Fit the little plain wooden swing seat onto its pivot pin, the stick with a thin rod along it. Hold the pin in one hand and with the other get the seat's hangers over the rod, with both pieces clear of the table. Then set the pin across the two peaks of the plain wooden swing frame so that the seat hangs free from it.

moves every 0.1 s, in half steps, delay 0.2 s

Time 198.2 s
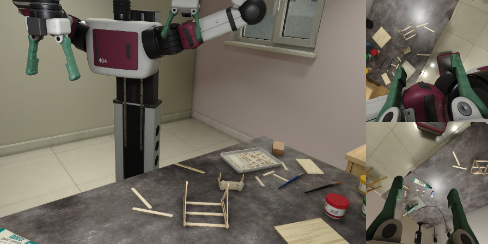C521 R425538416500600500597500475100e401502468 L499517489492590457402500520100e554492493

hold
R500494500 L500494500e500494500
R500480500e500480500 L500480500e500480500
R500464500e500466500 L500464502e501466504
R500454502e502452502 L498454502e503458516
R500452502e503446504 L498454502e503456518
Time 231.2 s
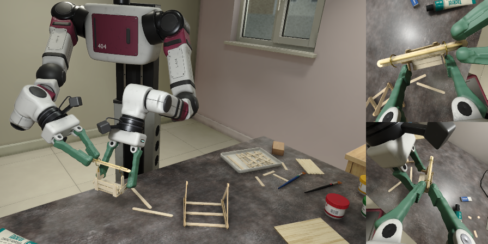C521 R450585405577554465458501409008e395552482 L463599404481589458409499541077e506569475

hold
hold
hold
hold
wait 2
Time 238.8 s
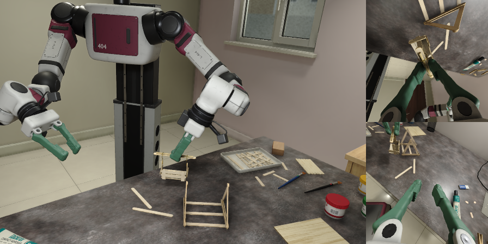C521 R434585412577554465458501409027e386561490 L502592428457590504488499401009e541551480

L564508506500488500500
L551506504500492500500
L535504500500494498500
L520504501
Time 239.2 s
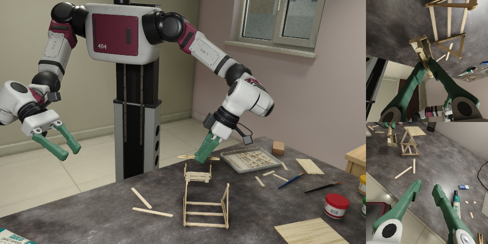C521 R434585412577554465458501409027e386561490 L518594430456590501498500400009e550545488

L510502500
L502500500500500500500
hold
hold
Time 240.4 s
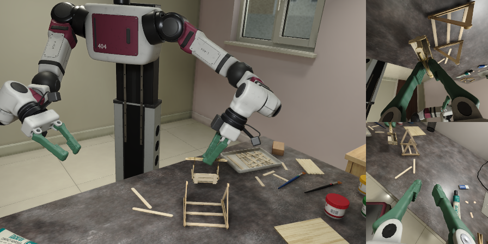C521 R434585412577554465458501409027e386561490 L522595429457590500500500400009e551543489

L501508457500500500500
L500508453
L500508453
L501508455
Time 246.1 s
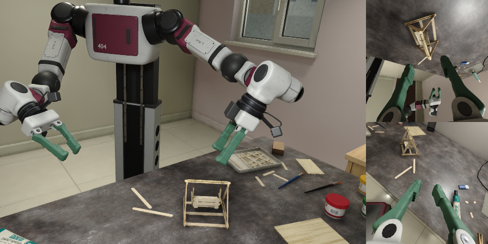C521 R434585412577554465458501409027e386561490 L527579409456590500500500400061e541534467

hold
hold
hold
hold
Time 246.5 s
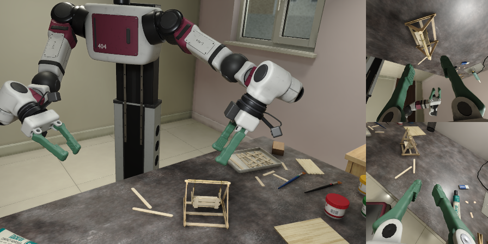C521 R434585412577554465458501409027e386561490 L527579409456590500500500400061e541534467

done
